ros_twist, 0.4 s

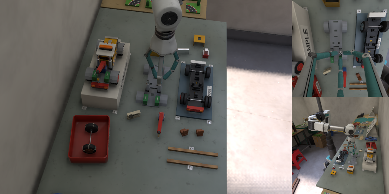R 616 -227 81, 0 0 -100, -96 26 0, 22, tips 0 -17 199, 15 9 200, -15 9 200. Camera 372 553 1016, 22 -58 -79, -92 -39 3

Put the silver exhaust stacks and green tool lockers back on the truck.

twist: {linear: {x: -0.001, y: 0.000, z: -0.071}, angular: {x: 0.00, y: 0.00, z: 0.00}}
gripper: {position: 0.021}
thumb: {thumb_x: 0.000, thumb_y: 0.000, thumb_z: 0.000}
index: {index_x: 0.000, index_y: 0.000, index_z: 0.000}
middle: {middle_x: 0.000, middle_y: 0.000, middle_z: 0.000}
